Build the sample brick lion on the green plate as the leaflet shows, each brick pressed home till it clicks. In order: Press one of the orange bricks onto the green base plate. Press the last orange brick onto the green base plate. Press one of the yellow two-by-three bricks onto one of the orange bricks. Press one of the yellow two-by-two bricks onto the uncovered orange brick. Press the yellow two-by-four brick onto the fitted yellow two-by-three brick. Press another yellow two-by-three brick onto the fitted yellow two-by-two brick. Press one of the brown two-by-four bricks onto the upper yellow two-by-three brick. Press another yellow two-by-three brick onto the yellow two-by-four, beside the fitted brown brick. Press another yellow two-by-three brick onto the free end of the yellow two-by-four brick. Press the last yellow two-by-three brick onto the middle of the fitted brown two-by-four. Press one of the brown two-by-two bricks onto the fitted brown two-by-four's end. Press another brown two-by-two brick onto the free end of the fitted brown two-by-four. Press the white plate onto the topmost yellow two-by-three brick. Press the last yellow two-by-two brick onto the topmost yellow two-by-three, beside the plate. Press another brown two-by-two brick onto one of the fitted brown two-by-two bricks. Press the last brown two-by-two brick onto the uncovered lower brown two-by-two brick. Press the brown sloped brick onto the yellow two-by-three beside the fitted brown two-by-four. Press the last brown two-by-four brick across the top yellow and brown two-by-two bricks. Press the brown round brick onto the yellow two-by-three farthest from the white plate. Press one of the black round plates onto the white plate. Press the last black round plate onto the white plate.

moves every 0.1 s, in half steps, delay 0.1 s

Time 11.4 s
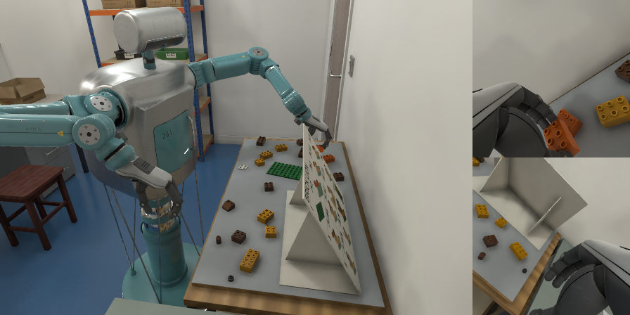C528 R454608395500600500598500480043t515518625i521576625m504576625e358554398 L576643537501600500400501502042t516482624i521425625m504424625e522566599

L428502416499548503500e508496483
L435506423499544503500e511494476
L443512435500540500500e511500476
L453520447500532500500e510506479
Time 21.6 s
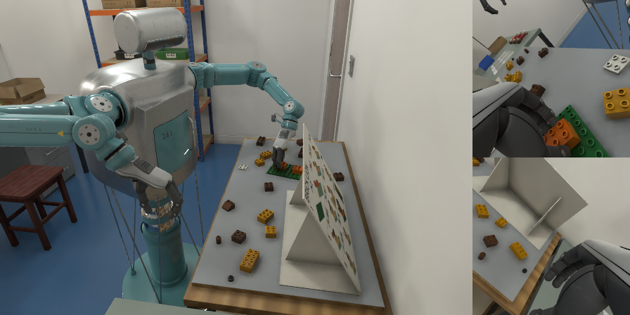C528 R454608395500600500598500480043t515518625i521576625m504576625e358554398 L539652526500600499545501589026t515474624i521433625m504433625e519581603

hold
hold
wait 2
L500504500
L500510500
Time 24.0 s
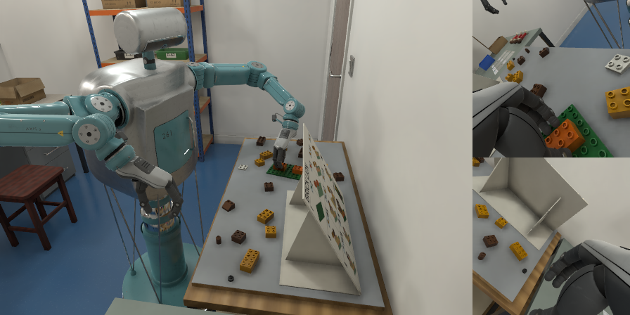C528 R454608395500600500598500480043t515518625i521576625m504576625e358554398 L541649525500600499544501590033t515478624i521430625m504430625e520579603

L567462461500484500500t500512500i500487500m500486500
L587470450502478499500i500488500
L594474446502476499500
L595478447502478499500
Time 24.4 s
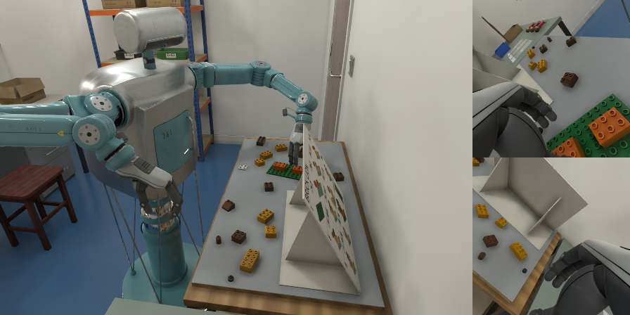C528 R454608395500600500598500480043t515518625i521576625m504576625e358554398 L561641513500600500529501596058t515489624i521417625m504417625e525578590

L590484451500480500500e525498414
L577494457500482500500
L564502463501484497500
L544518476501490497500
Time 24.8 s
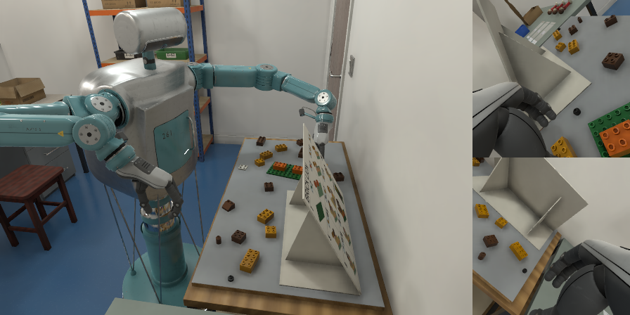C528 R454608395500600500598500480043t515518625i521576625m504576625e358554398 L575640505499600500518500598058t515490624i521417625m504417625e529579573

L525526486
L511522495502498499500
hold
hold
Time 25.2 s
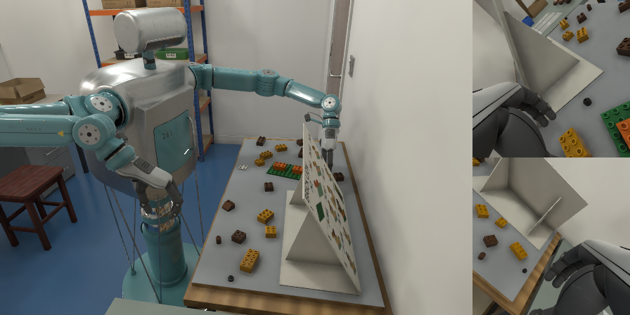C528 R454608395500600500598500480043t515518625i521576625m504576625e358554398 L578644503499600500516500599058t515490624i521417625m504416625e529581567

hold
L501516497
L501532494499500498500
L499540496
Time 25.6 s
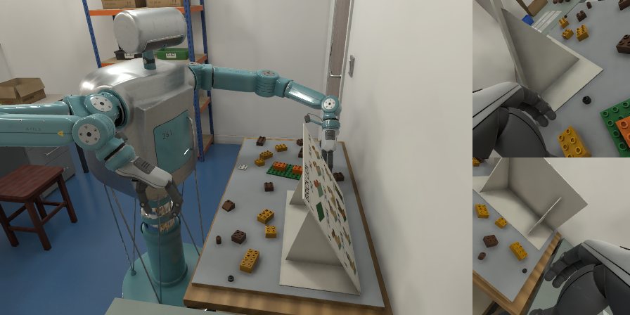C528 R454608395500600500598500480043t515518625i521576625m504576625e358554398 L578647503500600500516500599058t515490624i521417625m504416625e529583566

L499538498
L500532500
L500524500t500496500i500503500m500502500
L500516500t500494500i500506500m500505500
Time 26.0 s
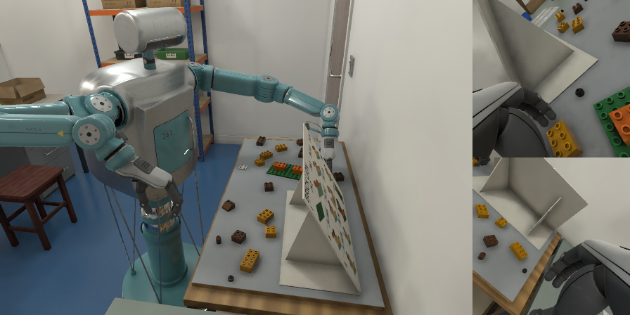C528 R454608395500600500598500480043t515518625i521576625m504576625e358554398 L578654503500600500516500599057t515489624i521417625m504417625e528587564

L500510500
Lt500495500i500505500m500505500
Li500505500m500504500
Lt500496500m500504500
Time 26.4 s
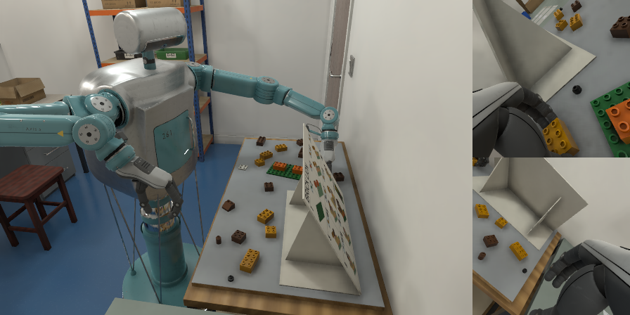C528 R454608395500600500598500480043t515518625i521576625m504576625e358554398 L578655503500600500516500599046t515484624i521424625m504423625e528588564

L500496500500498500500t500501500i500499500m500504500
L497478502500494500500t500497500i500502500m501500500
L492462505500490500500t501487498i500508499m501503499e505466544
L486462512500476500500t501477496i499514498m500505499
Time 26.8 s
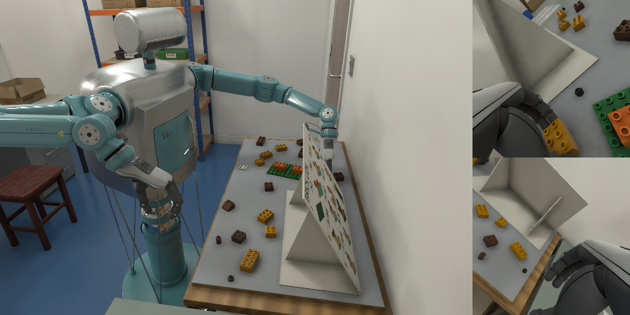C528 R454608395500600500598500480043t515518625i521576625m504576625e358554398 L577650503501600500510500600043t515483624i521425625m504424625e529585568

L481472515500460500500t502475495i499515497m500508498
L476478518498450501500t502475495i499517497m500509498
L472480519498446501500
L469484518498446501500i500517496e488440551
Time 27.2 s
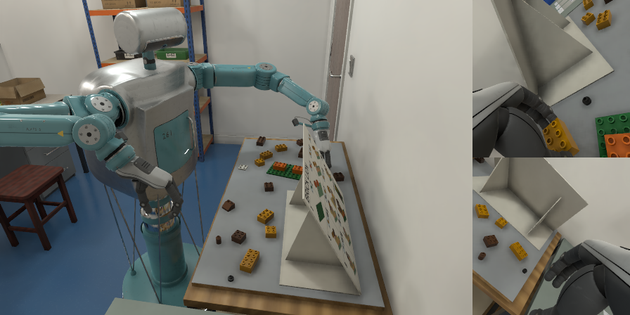C528 R454608395500600500598500480043t515518625i521576625m504576625e358554398 L573646507501600500478500598042t515482624i521425626m504425625e528576584

L469486518498448501500
L469490518499450503500e488452529
L469492518499450503500e487488535
L472492519498448501500e486512538
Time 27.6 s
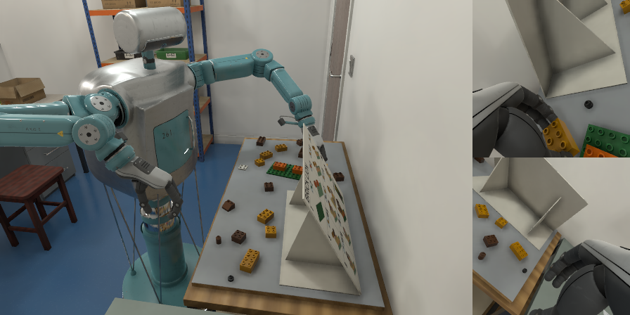C528 R454608395500600500598500480043t515518625i521576625m504576625e358554398 L565643512500600500440500580042t515482624i522426625m504425625e525567592

L471492521500444500500e488518532
L470494520500444500500e494514516
L473500518500448500500
L481508515499458498500
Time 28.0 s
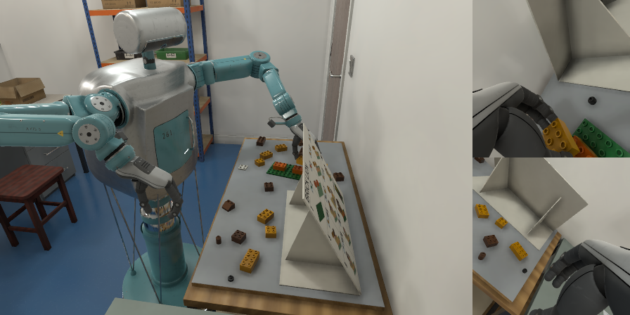C528 R454608395500600500598500480043t515518625i521576625m504576625e358554398 L560642515500600500417500555042t515482624i522426625m504425625e523570597

L486522512500474500500
L490528507500488500500
L494518502500496500500
hold
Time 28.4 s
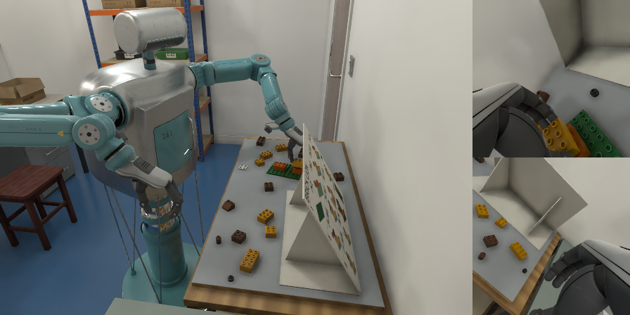C528 R454608395500600500598500480043t515518625i521576625m504576625e358554398 L558647517501600499410501544042t515482624i522426625m504425625e523573596

hold
L503502498500498500500
L504504495498498501500
L504502495498498501500
L502500499
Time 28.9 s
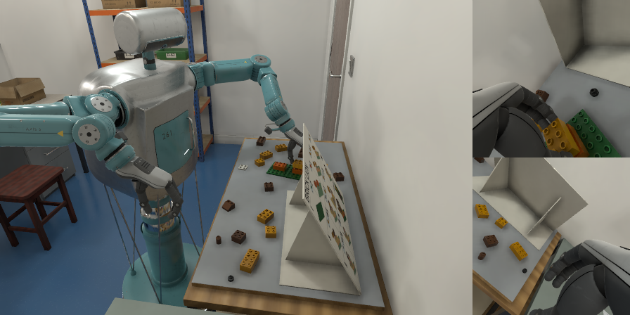C528 R454608395500600500598500480043t515518625i521576625m504576625e358554398 L558647516500600499410501543042t515482624i522426625m504425625e524573595

hold
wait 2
L498502501
hold
hold
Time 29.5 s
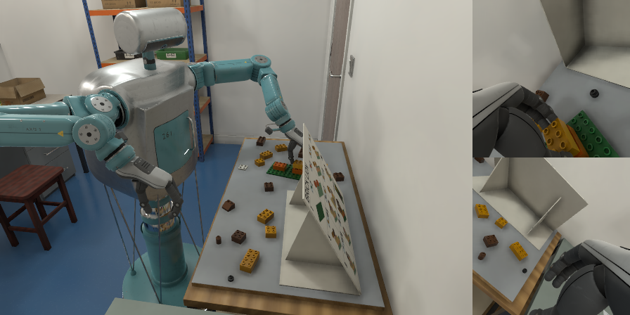C528 R454608395500600500598500480043t515518625i521576625m504576625e358554398 L558647516500600499410501543042t515482624i522426625m504425625e524573596

hold
L500504500
L500508500
L500512500
L501516502t503475494
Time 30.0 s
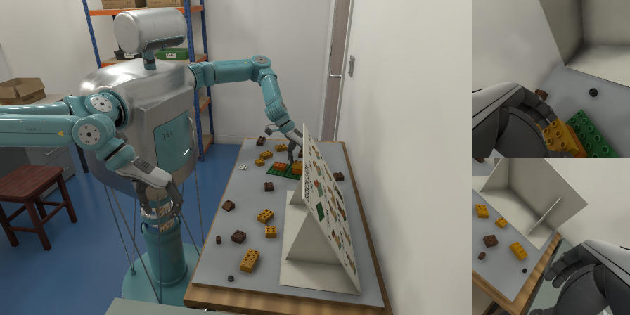C528 R454608395500600500598500480043t515518625i521576625m504576625e358554398 L558648516501600499410501543042t515482624i522426625m504425625e524574595

L501522502
L501526502
L501526502
hold
